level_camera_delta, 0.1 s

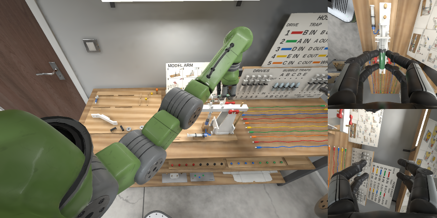R 537 279 385, -26 34 91, -22 -93 28, 70, tips 18 -43 146, 18 43 146, -18 43 147, -18 -44 146. L 277 468 500, 12 99 1, -1 0 100, 12, tips 18 13 147, 18 -14 146, -18 -14 146, -18 14 146. Base. Head 29 49. Camera 779, 0 75 66, 100 0 0

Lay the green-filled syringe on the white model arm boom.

R500503507500500500499t500501500i500501500r500500500 L500503506499500500488t500494498i501509497m501508498r501492497 E501500
